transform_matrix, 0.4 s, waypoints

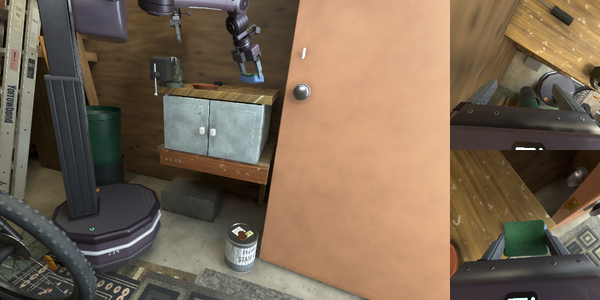R 613 -349 984, 54 16 -83, 29 -96 0, 75. L 508 359 1169, 15 -6 -99, -34 -94 1, 110. Camera 53 -1151 982, 46 82 -34, 88 -47 7
right matrix: 0.793 0.287 0.538 0.613 0.238 -0.958 0.159 -0.349 0.561 0.002 -0.828 0.984; gripper: 0.075
left matrix: 0.930 -0.339 0.145 0.508 -0.334 -0.941 -0.059 0.359 0.157 0.006 -0.988 1.169; gripper: 0.110

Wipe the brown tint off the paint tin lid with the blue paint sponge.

right matrix: 0.819 0.126 0.560 0.589 0.106 -0.992 0.068 -0.447 0.564 0.004 -0.826 0.967; gripper: 0.073
left matrix: 0.930 -0.338 0.144 0.508 -0.333 -0.941 -0.058 0.359 0.155 0.006 -0.988 1.169
